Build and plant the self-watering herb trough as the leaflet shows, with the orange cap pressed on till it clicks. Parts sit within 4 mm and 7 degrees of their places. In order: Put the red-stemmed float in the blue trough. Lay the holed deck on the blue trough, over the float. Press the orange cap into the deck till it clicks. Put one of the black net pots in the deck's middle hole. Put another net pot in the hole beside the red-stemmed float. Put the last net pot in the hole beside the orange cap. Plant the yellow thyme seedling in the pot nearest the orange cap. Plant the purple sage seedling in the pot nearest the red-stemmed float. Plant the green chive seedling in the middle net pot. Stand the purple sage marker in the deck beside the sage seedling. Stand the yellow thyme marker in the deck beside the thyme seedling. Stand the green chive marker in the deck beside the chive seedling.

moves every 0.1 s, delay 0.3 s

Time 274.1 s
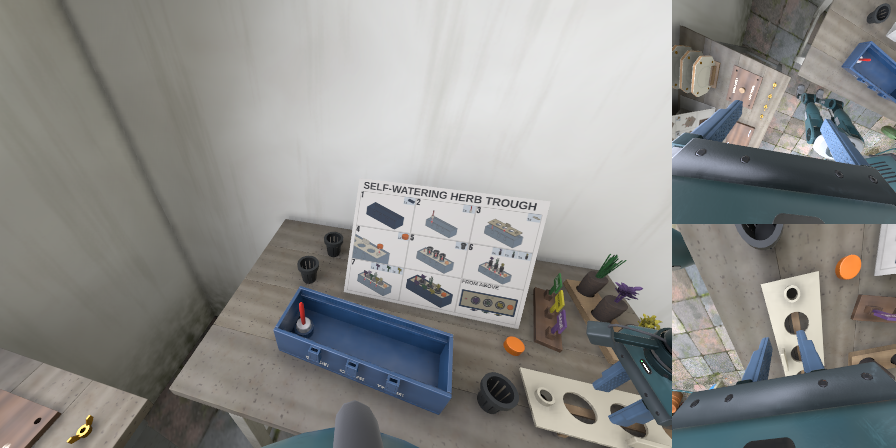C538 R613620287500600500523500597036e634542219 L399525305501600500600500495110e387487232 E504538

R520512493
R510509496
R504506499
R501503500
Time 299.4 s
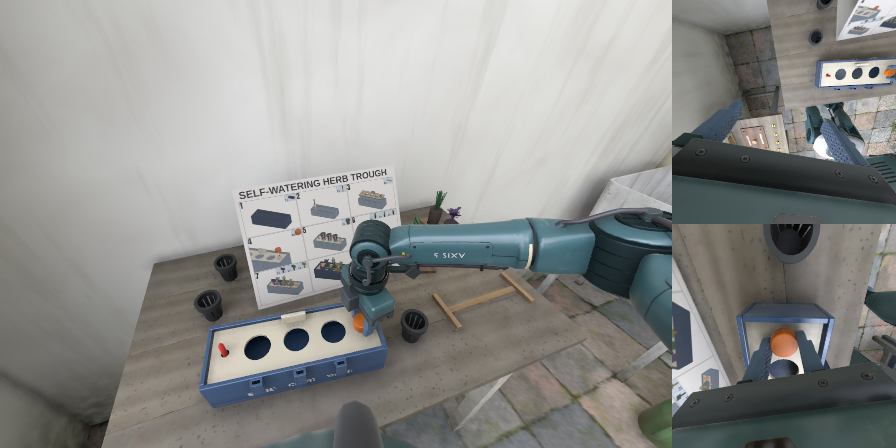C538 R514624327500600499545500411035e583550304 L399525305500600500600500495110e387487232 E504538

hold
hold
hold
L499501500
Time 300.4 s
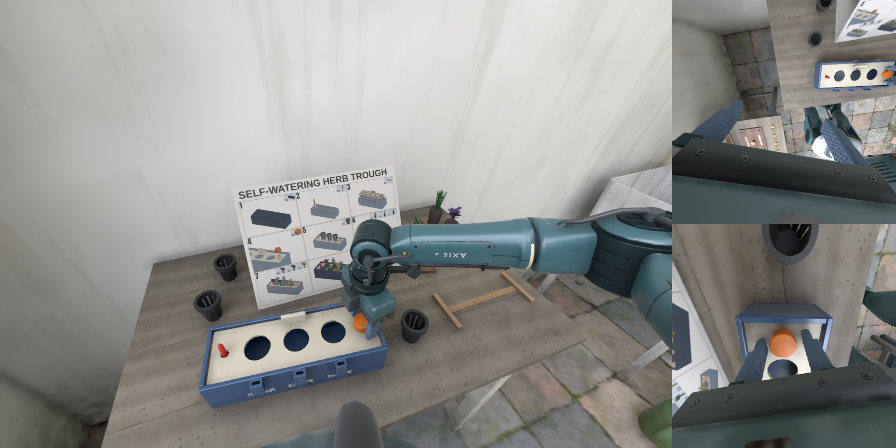C538 R514624327500600499545499411048e583550304 L395526305504600502600496497110e384491231 E504538

L473526505504497490500
L473532507504497489500
L476538510503498488500e481539504
L481545514503499487500e481543510
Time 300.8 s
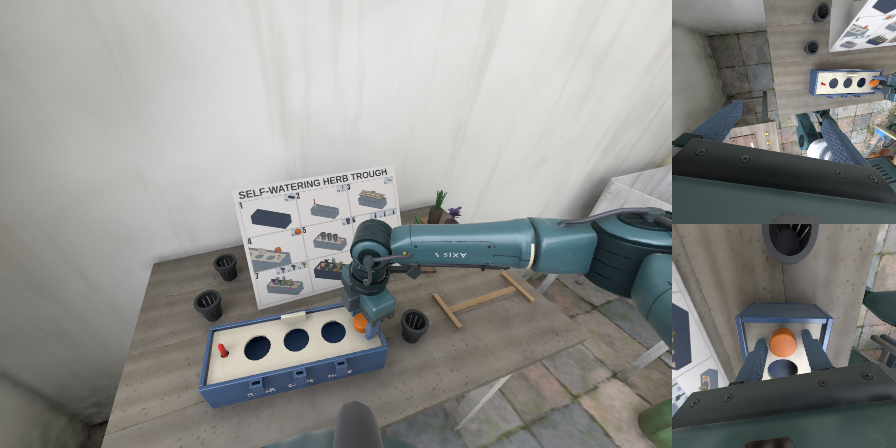C538 R514624327500600499545499411048e583550304 L384534306518598509598482502110e376503229 E504538

L487551519502501488500e484545515
L495555523501503489500e487547522
L505557527500504490500e491546527
L515556532500507491500e495542533
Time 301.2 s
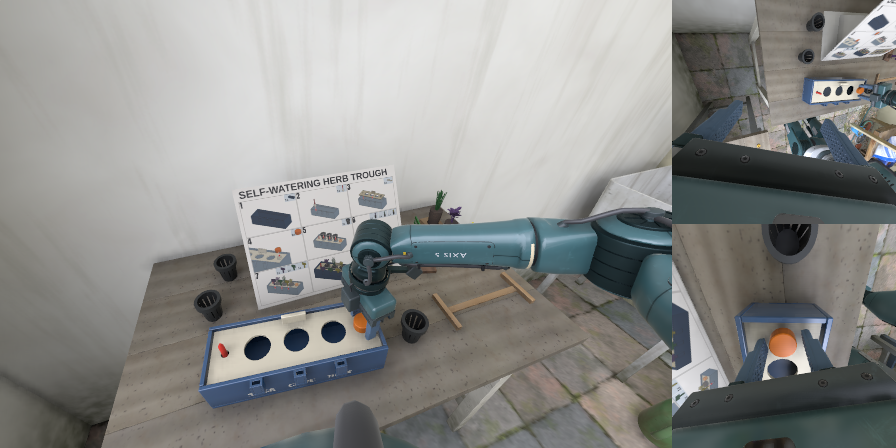C538 R514624327500600499545499411048e583551304 L374552311536592515593463503110e368521233 E504538

L523555536500509493500
L531551538500511496500e505534543
L538546539500513499500e510526547
L543538540501515502500e515517550
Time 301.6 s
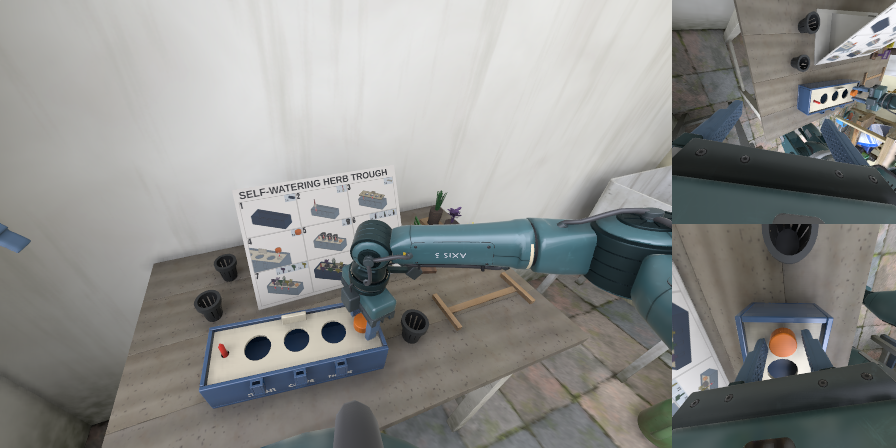C538 R514624327500600499545499411048e583550304 L378576324551585511586449495110e366540248 E504538

L545531539501516504500e520513552
L545525536501517507500e524507551
L542518535503517509500e526499547
L539511534504517511500e528491543
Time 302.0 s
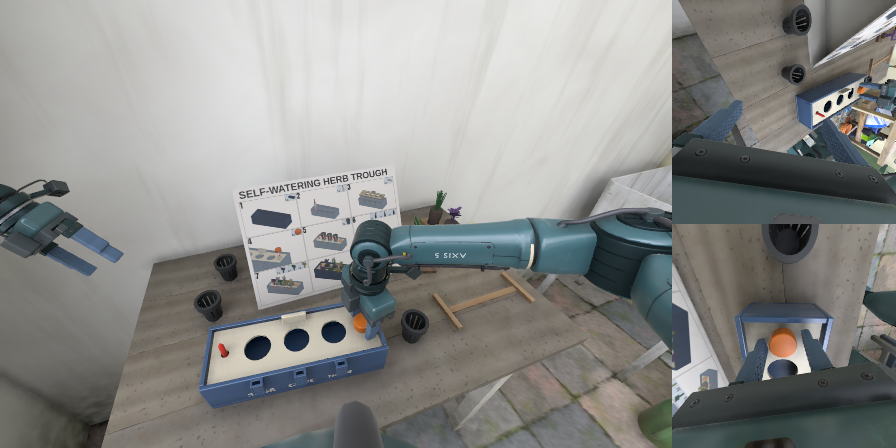C538 R514624327500600499545499411048e583550304 L394596341553585500583449477110e373549269 E504538

L534505532505516513500e529487540
L528499530505515514500e529485533
L523494528506514514500e528482529
L518490525506512514500e526481525
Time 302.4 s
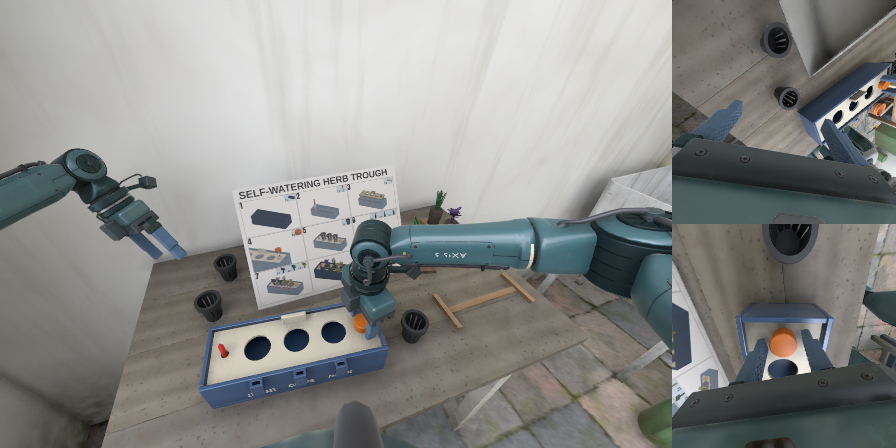C538 R514624327500600499545499411048e583551304 L412603356539592491580461454110e385547289 E504538

L514488523506511513500e525480519
L511487520505509512500e523481516
L508487517505507510500e519484513
L506488514504506508500
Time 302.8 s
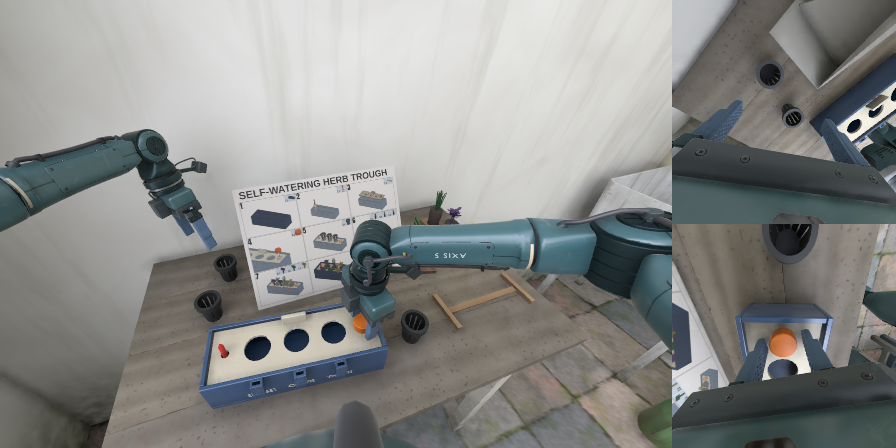C538 R514624327500600499545499411048e583551304 L422601368517598493575482436110e397539300 E504538

L504491510503504506500
L502494506502502504500
L501498502501501502500
hold
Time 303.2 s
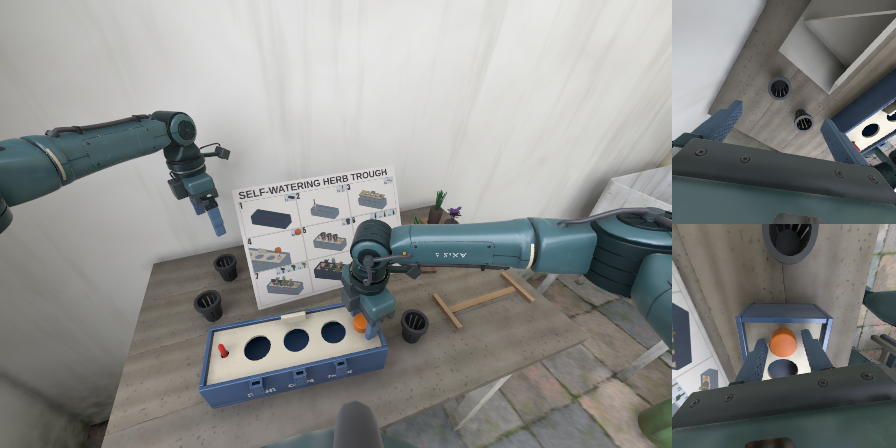C538 R514624327500600499545499411048e583551304 L425595375503600499569497427110e404533305 E504538

L500500500
hold
L500500500500500500494
L500508500
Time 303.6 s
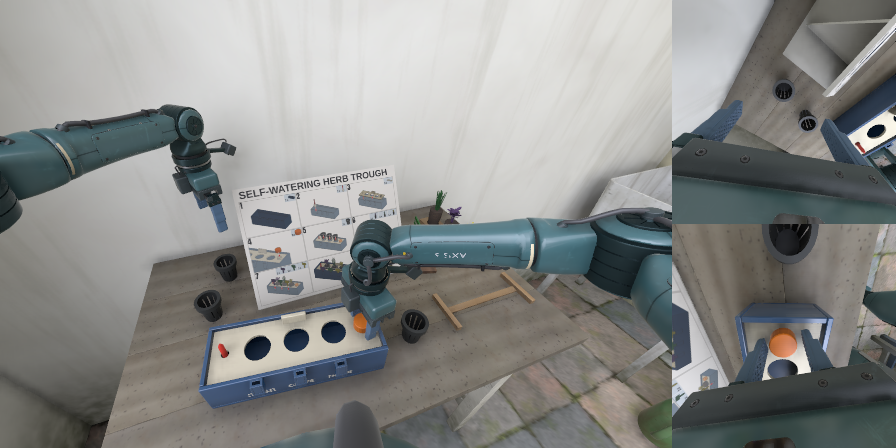C538 R514624327500600499545499411048e583551304 L425594376500600500568500426110e404533305 E504538

L499519499500500500487
L499529499e500510501
L499534499500500500492e501511501
L499536498
R500500500 L499536498500500500493
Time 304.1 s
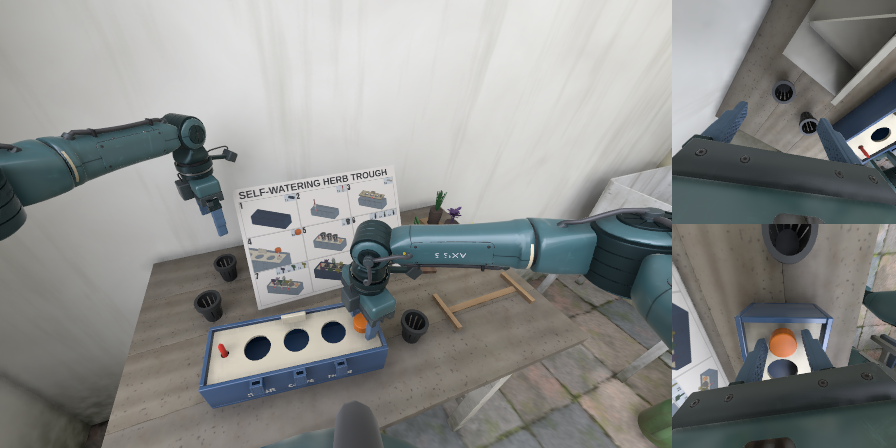C538 R514624327500600499545499411048e583550304 L425601376500600500568500426097e404536305 E504538

L499536499
L499536499501500500496
L500534499
L500529499500500499500
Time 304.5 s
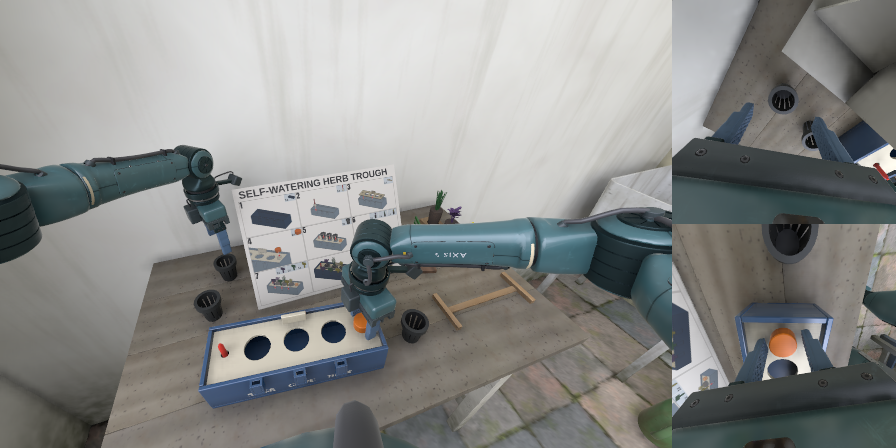C538 R514624327500600499545499411048e583550304 L424617375500600500568500427082e405543306 E504538

L500521499
L500513500
L500507500
L500504500
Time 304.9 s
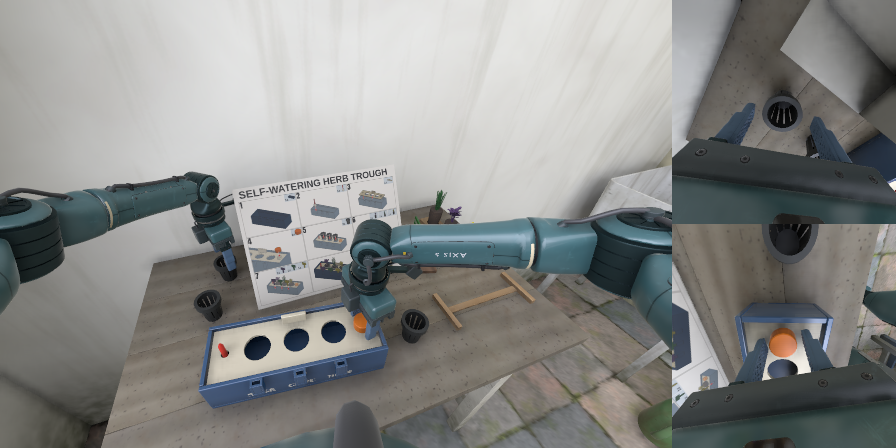C538 R514624327500600499545499411048e583550304 L424629375500600500568500427078e407550306 E504538

hold
hold
L500500500500500500475
hold
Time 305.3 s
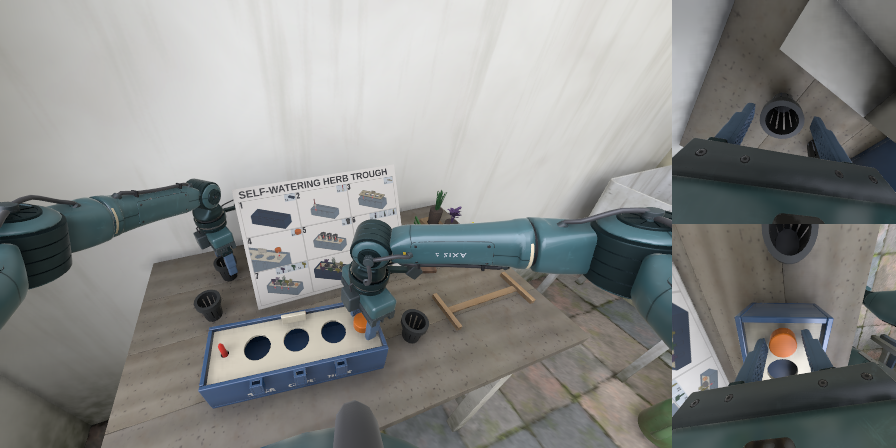C538 R514624327500600499545499411048e583550304 L424632375500600500568500427078e408551306 E504538

hold
hold
hold
hold
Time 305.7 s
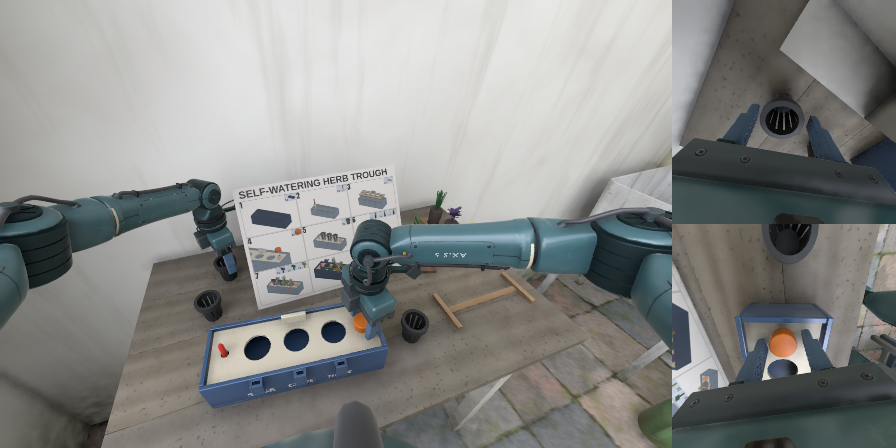C538 R514624327500600499545499411048e583550304 L424632375500600500568500427058e408551306 E504538

hold
hold
R500488500 L497487499e495489499
R502474499 L495473497
R510463496 L496460494500498500500
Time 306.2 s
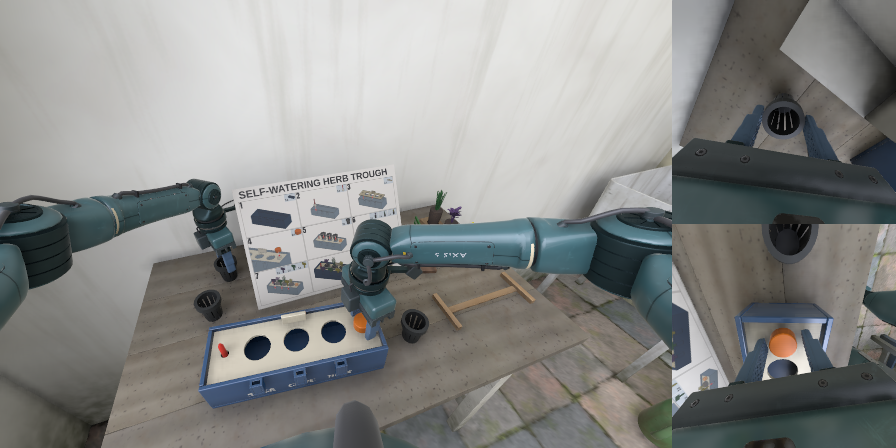C538 R514624327500600499545499411048e583550304 L424632375500600500568500427055e408551306 E504538

R519459492e521474493 L498453489500496501500
R528458489501500500500 L505451484500494501500
R533462486 L514455479500492500500
R536465485500500499500 L523462475500491500500e488477490
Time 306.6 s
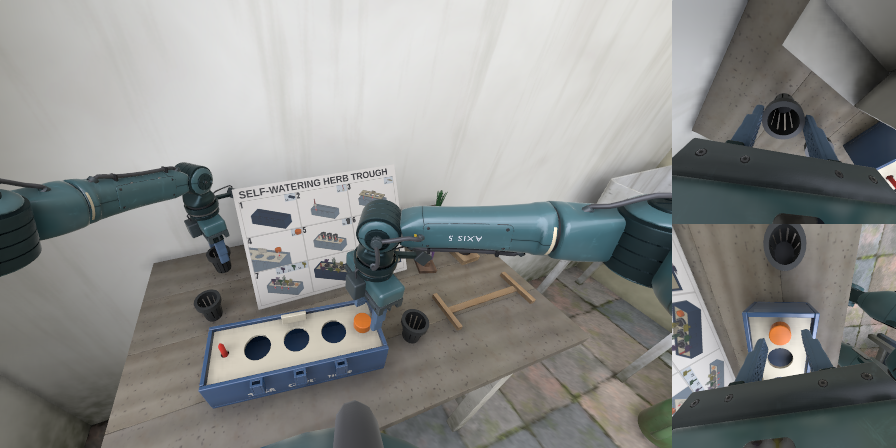C538 R518609325499600499545499411048e589542302 L423616372500600500570500428055e401541303 E504538

R538468485500500499500 L529468471500491500500e490479490
R539471484 L533475468500490500500e493484492
R538475484 L535481467500490500500e497489496
R533482487 L537487466500491500500e500490498
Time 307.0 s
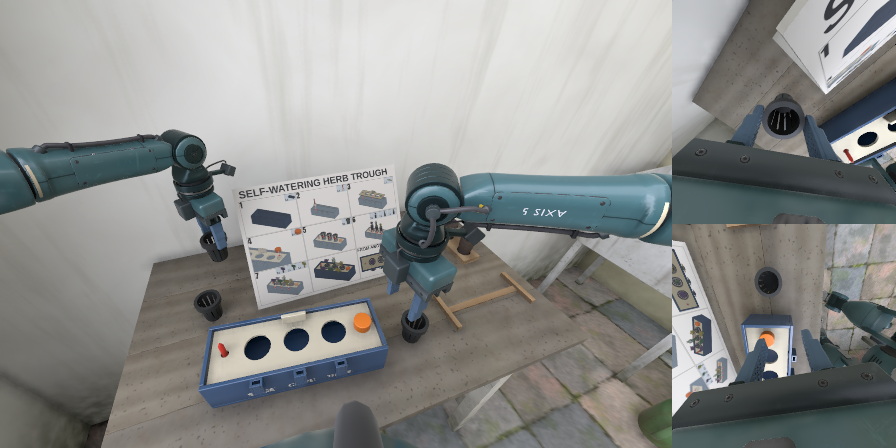C538 R533593319500600500545500411048e604534293 L432599361500600501578501438055e395532298 E504538

R525490490500500499500 L539491466500491499500e504490501
R516497493 L540495466499491499500
R509501497 L540499466499490499500
L540504466500490500500
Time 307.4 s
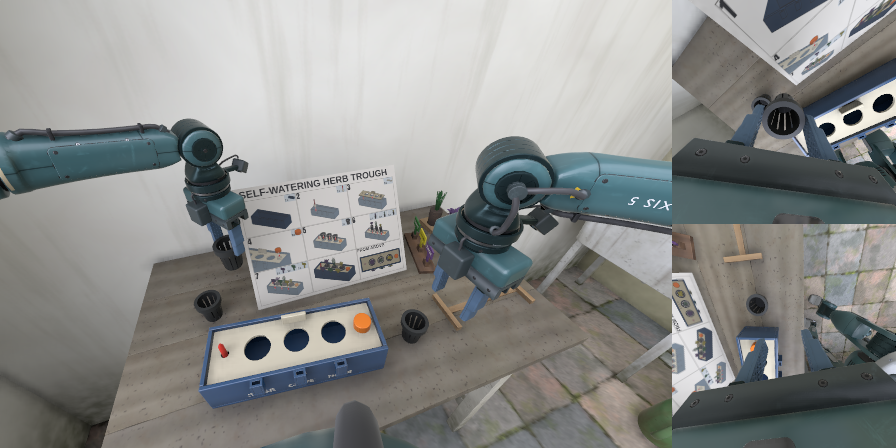C538 R547585313500600500545500411048e616531282 L449592347500600501586501450055e394527297 E504538

R501502500 L540508466500491500500
L539514467500492499500e520498513
L537519469500493499500
L530525475500495499500
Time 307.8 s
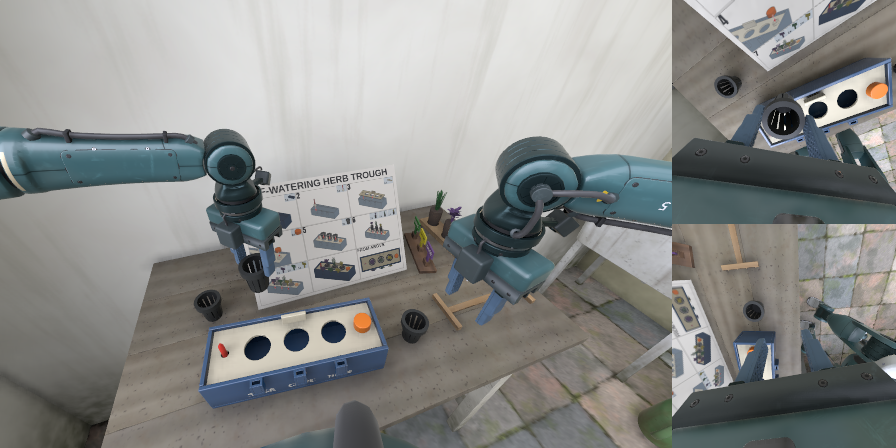C538 R550586312500600500545500411048e617531280 L466593332499600500593501462055e400525301 E504538

L522529481500497499500
L513525489
L506518495
L502511498
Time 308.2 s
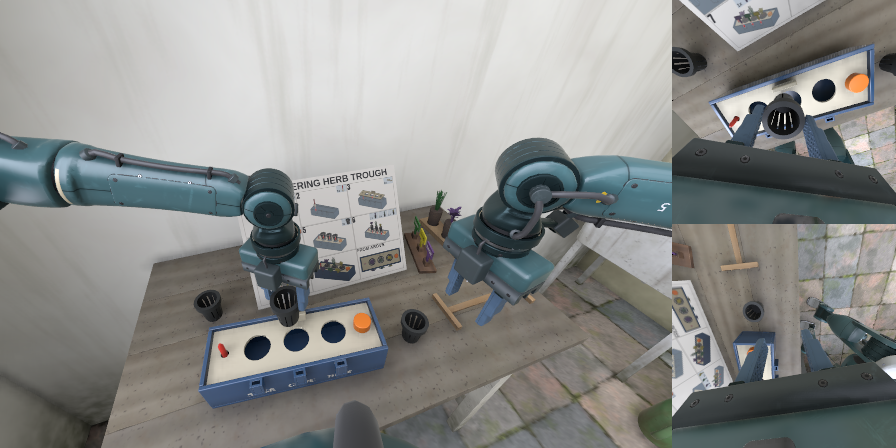C538 R550586312500600500545500411048e617531280 L479604320500600500595500470055e409528307 E504538

L500506500
hold
hold
hold
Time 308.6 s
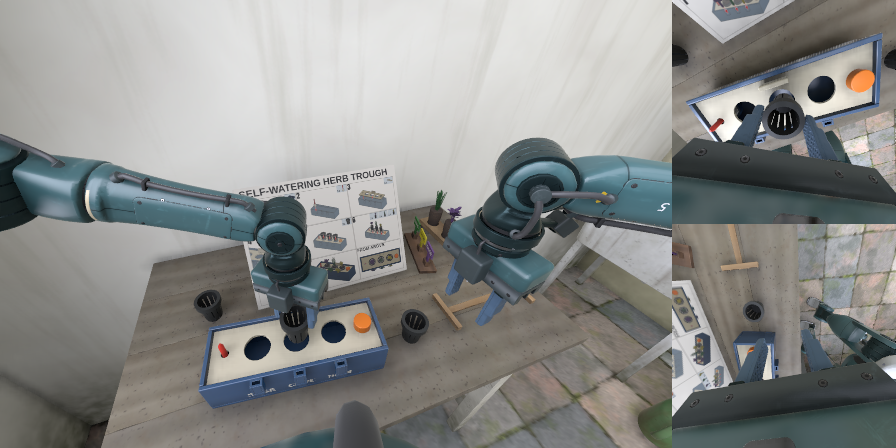C538 R550586312500600500545500411048e617531280 L481609319500600500595500470055e411531308 E504538

L499509498
L498518496
L498523497
L499523499e503509502
L500519500
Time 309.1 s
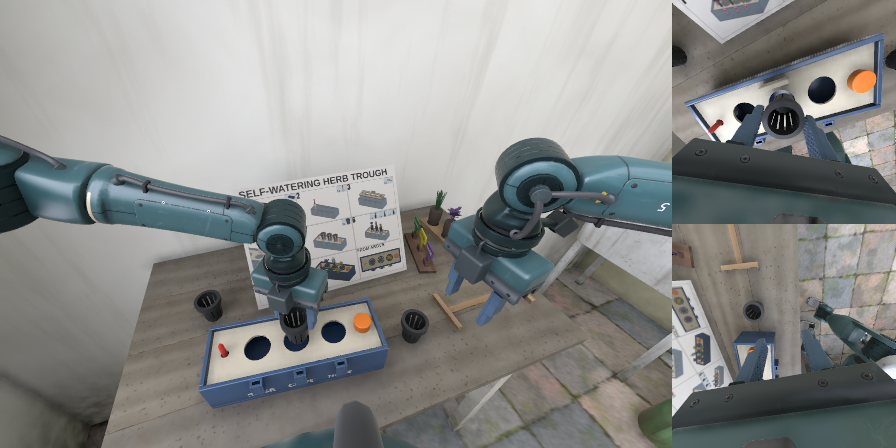C538 R550586312500600500545500411048e617531280 L481612318500600500595500470055e411533308 E504538

R500500500 L500514501
L500509500
L500506500
L500504500
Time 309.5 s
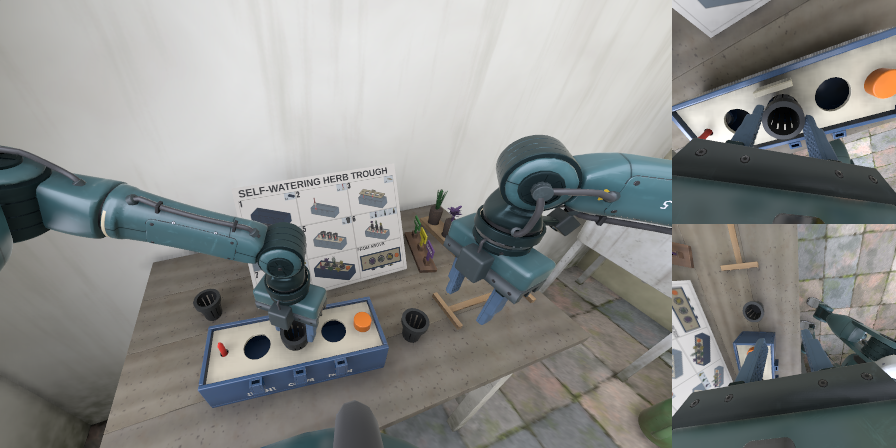C538 R550585312500600500545500411048e617531280 L480620318500600500595500470055e412536309 E504538

hold
hold
L500500500
hold
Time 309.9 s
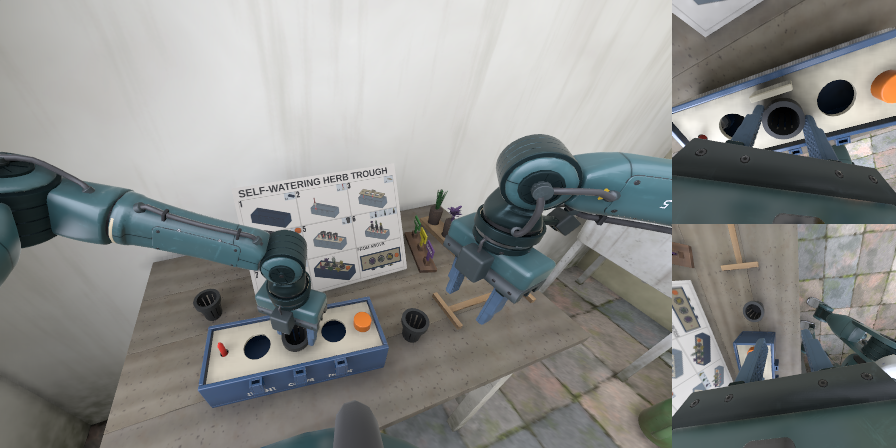C538 R550585312500600500545500411048e617531280 L480623318500600500595500470055e412537309 E504538

hold
hold
L500501500500500500512
hold
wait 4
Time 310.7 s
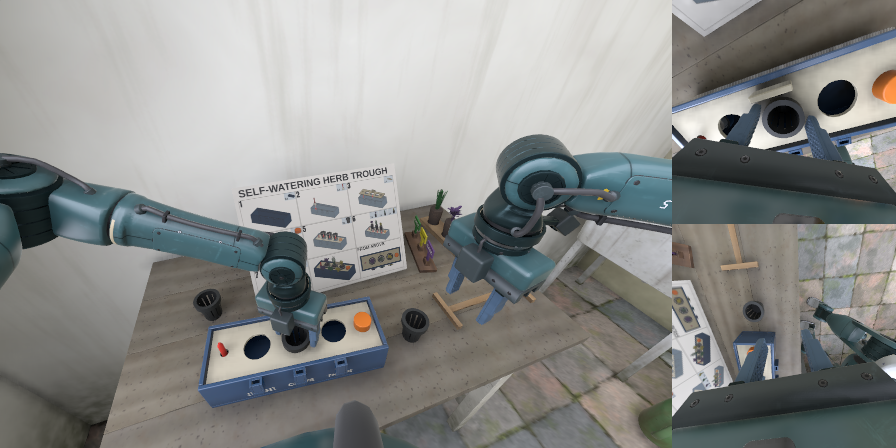C538 R550585312500600500545500411048e617531280 L480623318500600500595500470067e413538309 E504538

L497490501
L491480504
L476479510
L462484515500499500503
L454490518
